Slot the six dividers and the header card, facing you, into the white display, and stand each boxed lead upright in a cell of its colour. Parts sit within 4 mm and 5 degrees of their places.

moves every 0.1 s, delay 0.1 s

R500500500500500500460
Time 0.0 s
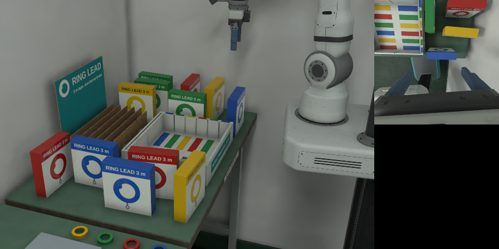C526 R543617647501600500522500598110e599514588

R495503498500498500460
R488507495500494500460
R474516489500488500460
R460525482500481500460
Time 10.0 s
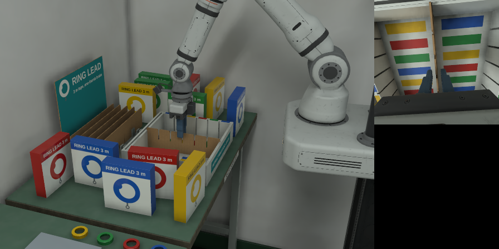C526 R495679600501600500528500596018e540539593

R460475529500464500500
R452486538500455500500
R448494541500451500500
R444499532501449500500
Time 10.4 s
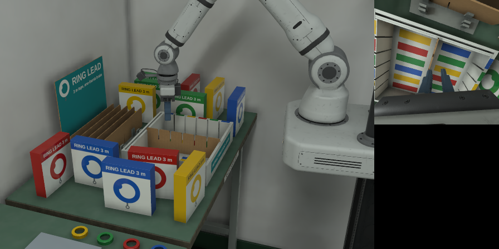C526 R479670613501600499477501597018e537544599

R440500518501449501500
R442501495500450501500
R449500477500453500500
R463500471500464500500
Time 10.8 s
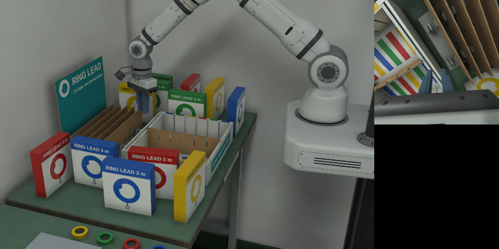C526 R459670620501600500425501566018e528554601

R477500477500476501500
R490500488500489501500
R497499496500496501500
hold
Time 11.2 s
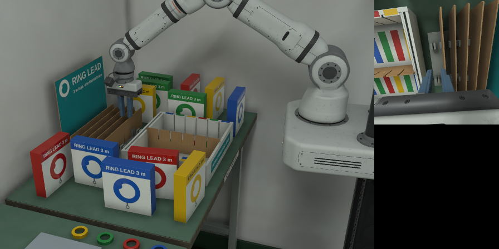C526 R447670612501600500406501534018e523561597

hold
hold
R494504499
R488510498
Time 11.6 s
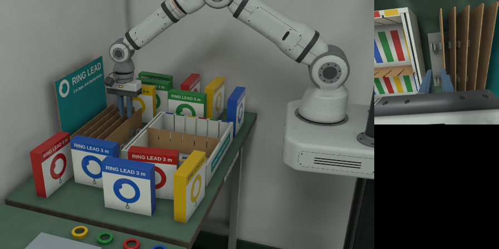C526 R447670612501600500406500534018e522561597

R485525502500499500500
R488536507
R494537507
R498527503
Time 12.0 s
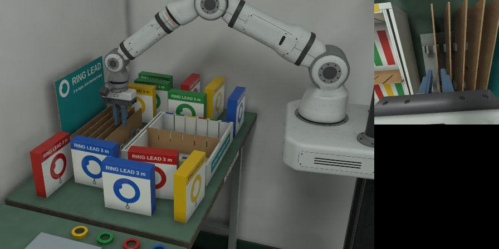C526 R442682614501600500406501533018e517572598

R500514500
hold
R500500500
R500499500500500500482
hold
